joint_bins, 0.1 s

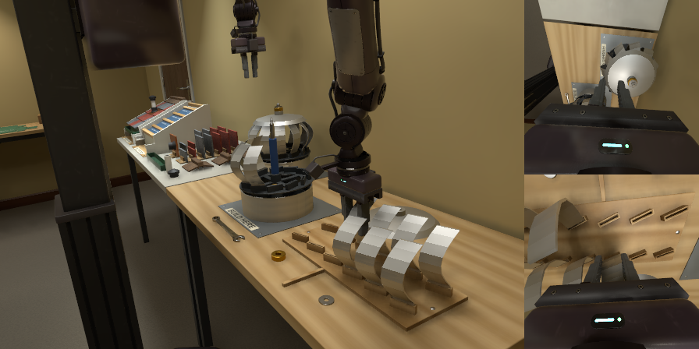R joints 76 62 -124 100 -41 -15 124, 377 -322 834, 6 2 -100, 0 100 2, 34. L joints 130 53 -138 96 -74 21 35, 495 357 1132, 0 0 -100, 100 0 0, 22. Torso joints 867. Base. Camera -114 -897 1183, 42 86 -29, 88 -46 -8

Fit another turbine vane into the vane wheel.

129 129 129 130 126 128 128 51 128 128 128 128 128 128 128 50 128 128 128 128
